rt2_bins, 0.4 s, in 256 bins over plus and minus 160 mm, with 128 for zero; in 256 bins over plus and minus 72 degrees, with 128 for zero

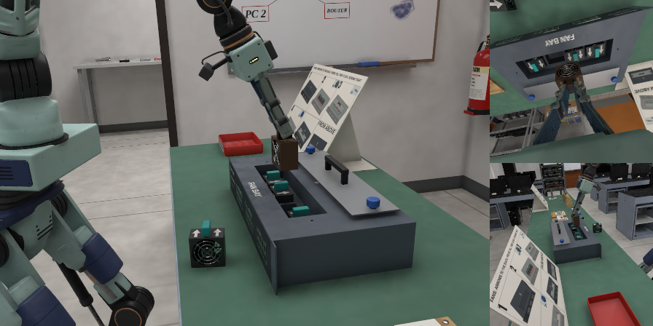R 587 7 128, 40 16 -90, -38 92 0, 13. Camera 657 -832 332, -17 93 -32, 99 16 -4

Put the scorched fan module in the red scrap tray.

0 104 198 125 128 128 138 255
